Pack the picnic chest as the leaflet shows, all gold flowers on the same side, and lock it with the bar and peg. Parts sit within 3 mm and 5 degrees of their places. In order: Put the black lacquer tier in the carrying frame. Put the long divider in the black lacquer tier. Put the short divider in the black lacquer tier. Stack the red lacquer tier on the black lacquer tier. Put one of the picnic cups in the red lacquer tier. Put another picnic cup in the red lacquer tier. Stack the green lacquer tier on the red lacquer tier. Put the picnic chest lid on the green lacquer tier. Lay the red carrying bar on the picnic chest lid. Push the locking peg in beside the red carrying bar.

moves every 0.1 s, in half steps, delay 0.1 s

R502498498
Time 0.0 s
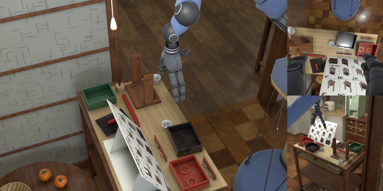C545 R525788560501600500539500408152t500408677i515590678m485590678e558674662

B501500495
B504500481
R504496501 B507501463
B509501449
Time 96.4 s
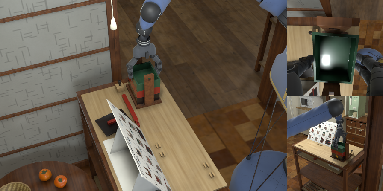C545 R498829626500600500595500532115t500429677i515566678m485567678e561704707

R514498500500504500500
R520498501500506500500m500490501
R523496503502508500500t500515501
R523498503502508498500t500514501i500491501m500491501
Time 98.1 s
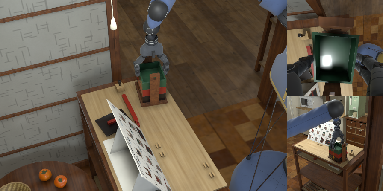C545 R507829627501600500598499521115t500429677i515567678m485567678e564704712

hold
Rt500507501i500495501m500495501
Rt500499500i500499500m500499500
R502494498t500498500i500501500m500501500
R502492498t500497500i500503500m500503500
R502486500t500497500i500504500m500504500
R502480500t500496500i500506500m500506500
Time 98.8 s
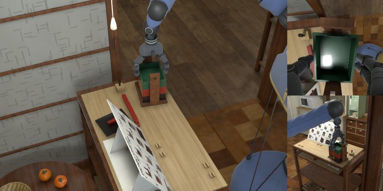C545 R506828627501600500598499521121t500426677i515569678m485570678e564704712

R502474498m500504500
R502472498t500499500
R502480498
hold
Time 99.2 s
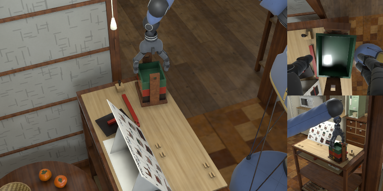C545 R506823628500600499598500521128t500423677i515574678m485574679e566702713

hold
hold
hold
R504464497t500510500i500492500m500493500e508482497
R504432497t500514500i500489500m500489500e518464498
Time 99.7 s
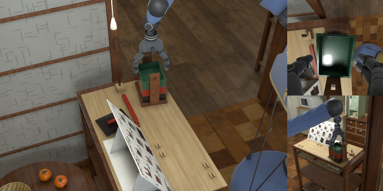C545 R506821628501600499598499521124t500426677i515573678m485572679e567699713

R504408497502504502500i500489500m500489500
R502400498502506500500t500506500i500489500m500489500
R497408492500512500500t500503500i500488500m500489500
R490430485500516500500t500504500i500488500m500489500
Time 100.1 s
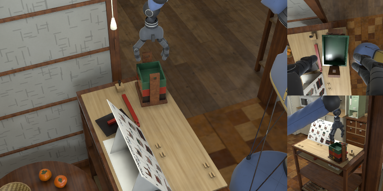C545 R506801627500600500599500515098t500438677i515558678m485558678e572690712

R476452475502518500500t500507500i500488500m500489500e495470460
R467472462502520498500t500508500i500488500m500489500e492460439
R457496451500524500500t500509500i500488500m500488500e477480433
R450520444500530502500t500509500i500488500m500488500e459514437
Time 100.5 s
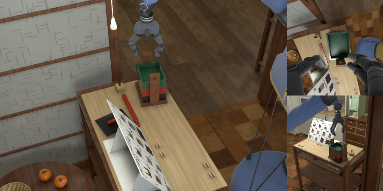C545 R498795620501600500600499499075t500446677i515543678m485544679e569684700

R443536441500536502500t500511500i500488500m500488500e447534435
R439544438500542502500t500512500i500495500m500494500e442544431
R438548434500546502500t500512500i500495500m500494500e444550429
R440548434500546502500i500499500m500499500e445556427
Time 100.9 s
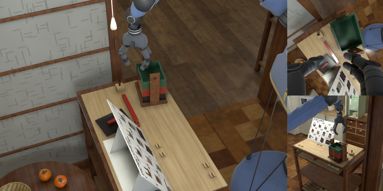C545 R487803608501600501596499473053t500459677i515533678m485534679e561689689

R438548432500546502500t500505499i500493499m500493499e449556422
R438548434498546502500t500503500i500498500m500498500e453558422
R440552434501544504500t500505499i500497499m500496499
R443556437501542504500t500511498i500493498m500493498
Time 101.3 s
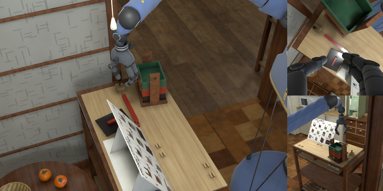C545 R471816592501600501579500438040t500466676i515529678m485529678e548703666

R451560440501538504500t500502500i500502500m500501500
R460568447500534502500t500498501
R475580453498530502500
R487586461499526504500
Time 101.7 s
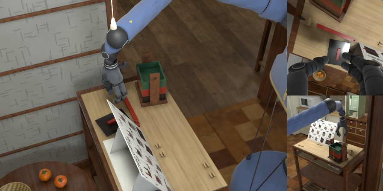C545 R462831580501600501559500420039t500469676i515530678m485530678e541718651

R494586471501516504500e481564468
R499582478e486554470
R502564486
R503540494
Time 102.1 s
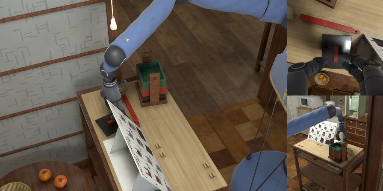C545 R461849575501600501554501416040t500468676i515531678m485530678e538729646

R502518500
hold
hold
R504496497
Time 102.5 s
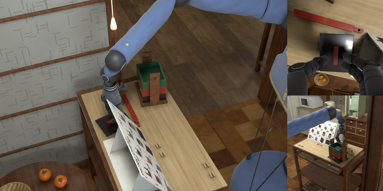C545 R460852575500600501554501416040t500468676i515531678m485530678e537730646

hold
hold
hold
R502496500
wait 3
